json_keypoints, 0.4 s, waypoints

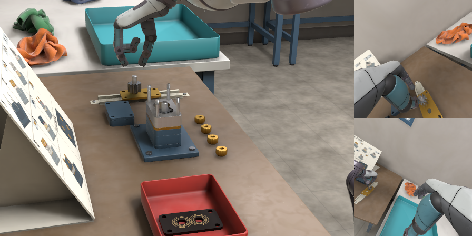R 545 -429 445, 0 0 -100, 100 0 0, 119, tips 21 -14 152, 30 130 154, 6 130 155. L 754 -106 111, 3 0 -100, -100 -4 -3, 12, tips 21 -35 153, 23 -81 155, 9 -54 92. Camera 837 1342 585, -12 -91 -40, -99 13 1
{"right": {"points": [544.8, -429.2, 564.6, 475.6, -429.1, 444.4, 614.6, -429.3, 444.8], "thumb": [21.3, -13.5, 151.9], "index": [30.0, 129.6, 153.6], "middle": [5.7, 130.3, 154.5]}, "left": {"points": [749.8, -105.6, 230.5, 737.8, -106.4, 110.1, 769.4, -105.0, 111.1], "thumb": [20.9, -35.5, 153.2], "index": [23.0, -80.7, 155.3], "middle": [8.9, -54.3, 92.5]}}

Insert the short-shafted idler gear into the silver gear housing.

{"right": {"points": [544.6, -429.3, 564.5, 475.4, -429.1, 444.2, 614.4, -429.3, 444.7]}, "left": {"points": [750.3, -105.6, 207.4, 738.4, -106.7, 87.0, 770.3, -105.1, 88.0], "thumb": [21.0, -36.5, 153.2], "index": [22.8, -79.2, 155.2], "middle": [8.9, -54.5, 91.8]}}
